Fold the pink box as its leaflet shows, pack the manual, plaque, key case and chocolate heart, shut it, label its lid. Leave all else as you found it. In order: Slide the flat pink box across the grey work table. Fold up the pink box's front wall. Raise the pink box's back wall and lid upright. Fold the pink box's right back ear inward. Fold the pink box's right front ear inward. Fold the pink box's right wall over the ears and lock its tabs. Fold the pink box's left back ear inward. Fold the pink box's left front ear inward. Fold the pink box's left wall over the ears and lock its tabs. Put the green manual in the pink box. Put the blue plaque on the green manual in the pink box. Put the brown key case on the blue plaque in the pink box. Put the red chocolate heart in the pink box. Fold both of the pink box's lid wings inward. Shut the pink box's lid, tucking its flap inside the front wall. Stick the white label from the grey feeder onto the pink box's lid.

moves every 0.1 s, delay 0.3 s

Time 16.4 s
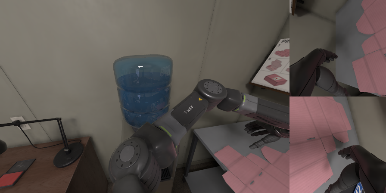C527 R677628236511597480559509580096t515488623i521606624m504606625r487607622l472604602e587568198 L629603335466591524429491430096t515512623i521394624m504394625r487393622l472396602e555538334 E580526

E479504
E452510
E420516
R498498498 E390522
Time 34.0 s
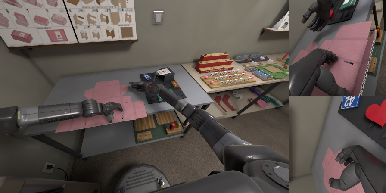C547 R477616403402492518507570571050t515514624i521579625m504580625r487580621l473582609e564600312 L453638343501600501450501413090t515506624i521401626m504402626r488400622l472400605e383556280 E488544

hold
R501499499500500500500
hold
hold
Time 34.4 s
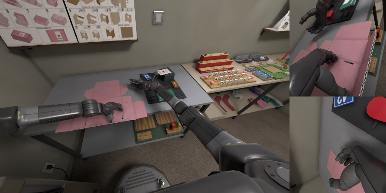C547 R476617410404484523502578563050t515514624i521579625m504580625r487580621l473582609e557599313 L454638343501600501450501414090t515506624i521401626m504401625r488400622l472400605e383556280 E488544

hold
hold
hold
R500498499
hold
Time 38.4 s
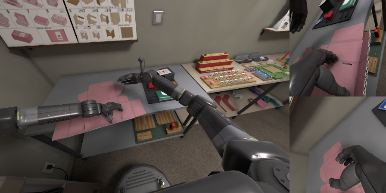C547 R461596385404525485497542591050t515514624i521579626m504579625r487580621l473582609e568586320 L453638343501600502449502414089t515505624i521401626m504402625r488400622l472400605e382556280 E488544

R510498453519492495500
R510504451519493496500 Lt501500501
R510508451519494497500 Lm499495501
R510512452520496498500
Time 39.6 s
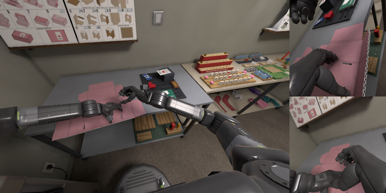C547 R467598352412544486482496598050t515514624i521579626m504579625r487580621l473582609e586595308 L453639343501600502449502414090t515505624i521401626m504400625r488400622l472400605e382556281 E488544

R493493541483505503500 Lt500501500
R492499539484506504500
R492503538485508505500
R493506536485509505500
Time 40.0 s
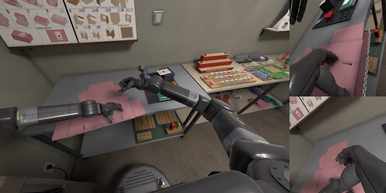C547 R464594368409537480486519597050t515514624i521579626m504579625r487580621l473582609e580586317 L453639343501600502449502414090t515506624i521401626m504401625r488400622l472400605e382557280 E488544

R494506533486508505500
R496504522491505503500
R499501509496503501500 Lt500500501
Lm499495500
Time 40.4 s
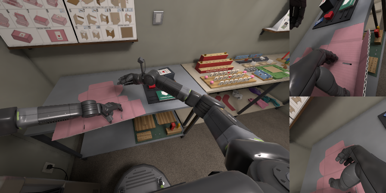C547 R461595383405526483494538592050t515514624i521579626m504579625r487580621l473582609e570585320 L453639343501600502449502414090t515506624i521401626m504401625r488400622l472400605e382557280 E488544

hold
hold
R513504509496504504500 L501503498499501501500m499496500
R525507518492507508500e512505495 L502502498499502501500
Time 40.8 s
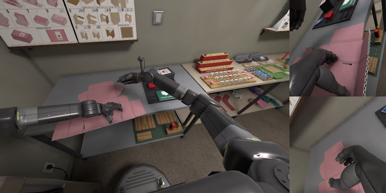C547 R461596385404525484496542591050t515514624i521579626m504579625r487580621l473582609e568585320 L453639343501600502449502414090t515506625i521401626m504400625r488400622l472400605e382556280 E488544

R533510523489510510500 L504502498499503500500t500501499e504494505
R532508522489510511500 L505501498499504500500m500497500e504493505
R530511522489510511500 L506501497499505500500
R526513521489510511500 L506501497499505500500m502500500
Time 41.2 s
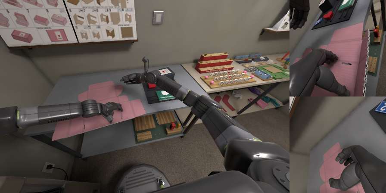C547 R468598391402516490499549587050t515514624i521579626m504579625r487580621l473582609e572587319 L453638343500600501447501415091t515506625i521401626m502399625r488400622l472400605e383555281 E488544

R516517519489510510500 L506501497499505500500t501499500m502501501
R508522517489510510500 L505501497499505501500m502502501
R501527515489510510500 L504501497m502503501
R498528515488510511500 L504501497499503500500m502503501
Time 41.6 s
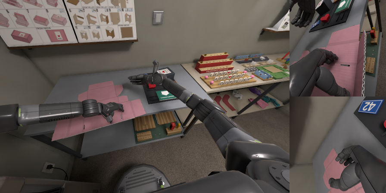C547 R478603400400500503502562578050t515514624i521579626m504579625r487580621l473582609e573591316 L455639342501600501442501418093t515507624i521401626m503397625r488400622l472400605e384554282 E488544

R496528514488510511500 Lm502504501
R496527513489510510500
R498518508493507506500 Lm501504501
Lm501504500
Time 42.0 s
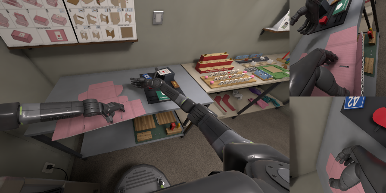C547 R478612406402489515502572569050t515514624i521579626m504579625r487580621l473582609e567595314 L456638342501600501439501421091t515506624i521401626m504398625r488400622l472400605e385553283 E488544

hold
Lm501505500
hold
R502496494503499497500t500505500i500495500m500495500r500495500l500495500 L499496499
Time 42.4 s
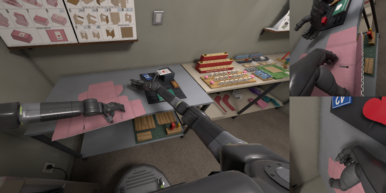C547 R477618409404483523501578563050t515514624i521579626m504579625r487580621l473582609e561599313 L456638342501600501439501421091t515506624i521401626m504400625r488400622l472400605e385553283 E488544

R507493485509497492500 L497487502500502501500
R510490478513495488500t500505500i500495500m500495500r500495500l500495500 L489482506500505501500m500501501e498482498
R512489475514495487500t500501500i500499500m500499500r500496500l500497500e536492498 L478485509500509501500m499498500e495484494
R510489475513495488500t500508499i500495499m500497499 L469492511499512500500e491495490
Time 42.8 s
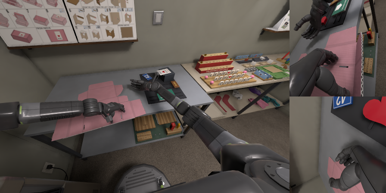C547 R478617407403486521504575566044t515517624i521576626m504576626r487576621l473578609e565598313 L456637342500600500438500421089t515506624i521401626m505403625r488400622l472400605e385551282 E488544

R510489476513495488500t500502500i500498500m500498500 L465495512500514500500e487512485
R509490475513494487500t500507499i500495499m500497499l500499500 L463496512500515500500m500499500
R510488474514494487500t500498500i500501500m500500501 L462495511500516500500
R510488473514494486500 L461495512500517500500
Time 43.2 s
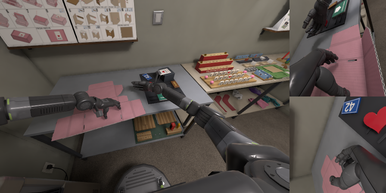C547 R482614397401501514511560579034t515523624i521572625m504573625r487573621l472575609e577596311 L445633347500600500428500431090t515506624i521401626m504401626r488400622l472400605e381549279 E488544

R511488473514494486500 L461495512500518500500
R511488473515494486500 L463495512501517500500
R511488473515494486500m500500499 L476496507501511500500
R510489472515494486500
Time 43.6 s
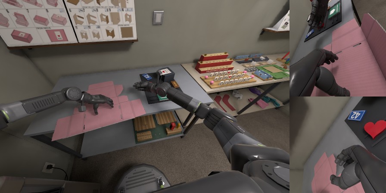C547 R486610387402518508515542590036t515522624i521572625m504573626r487573621l472575609e587595307 L430631352500600500414500449090t515506624i521401626m504401626r488400622l472400605e379558275 E488544

R510488472515494486500e520491493
R508490472514494487500
R503491469514494486500 L500499500500500500500
R495495466514494486500
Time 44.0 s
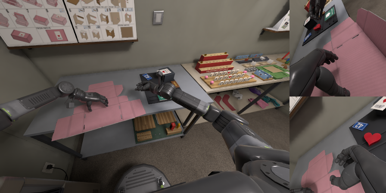C547 R490607378406533506514523596036t515521624i521572625m504573625r487573621l472575609e593594304 L424631354500600500410500457090t515506624i521401626m504401626r488400622l472400605e379560276 E488544

R485498462515494486500
R476501459515494486500 L501499499
R470503456515494486500e482515502
R469504456514494486500e478514504
